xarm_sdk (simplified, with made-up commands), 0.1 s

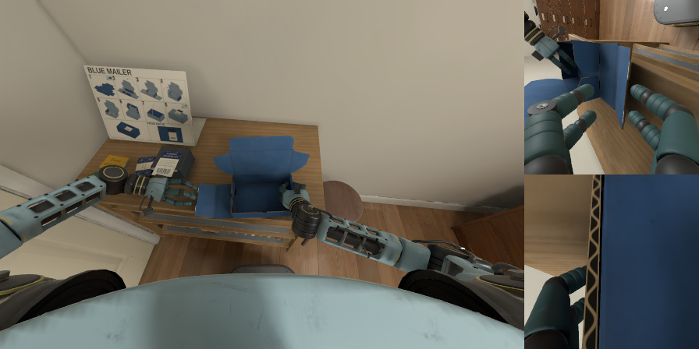R 426 -105 833, 76 4 -64, -5 100 0, 6, tips 18 -12 129, 19 10 128, -19 10 129, -19 -12 129. L 384 251 864, 4 -84 -54, -2 54 -84, 42, tips 19 30 131, 19 -28 131, -19 -27 131, -19 30 131. Base. Head 0 58. Camera 119 1 1425, 53 0 -85, 0 -100 0
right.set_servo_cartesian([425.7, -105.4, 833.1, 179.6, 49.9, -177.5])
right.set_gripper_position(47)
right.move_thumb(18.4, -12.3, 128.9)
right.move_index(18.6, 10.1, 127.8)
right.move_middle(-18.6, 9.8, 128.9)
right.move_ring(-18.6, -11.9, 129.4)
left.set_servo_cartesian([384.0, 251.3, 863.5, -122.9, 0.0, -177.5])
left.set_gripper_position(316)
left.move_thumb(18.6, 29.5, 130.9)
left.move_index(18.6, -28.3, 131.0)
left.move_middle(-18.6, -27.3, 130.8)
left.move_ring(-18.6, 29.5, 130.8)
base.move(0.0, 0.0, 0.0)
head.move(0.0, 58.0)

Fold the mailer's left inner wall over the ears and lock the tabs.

right.set_servo_cartesian([426.0, -106.5, 822.5, 179.8, 53.9, -178.4])
right.set_gripper_position(0)
right.move_thumb(18.4, -8.4, 127.7)
right.move_index(18.6, 7.5, 126.9)
right.move_middle(-18.6, 4.2, 126.7)
right.move_ring(-18.6, -3.7, 126.2)
left.set_servo_cartesian([384.8, 241.6, 839.6, -122.6, -0.1, -177.5])
left.set_gripper_position(335)
left.move_thumb(18.6, 29.7, 130.9)
left.move_index(18.6, -30.7, 131.0)
left.move_middle(-18.6, -30.2, 130.8)
left.move_ring(-18.6, 30.5, 130.8)
base.move(0.0, 0.1, 0.0)
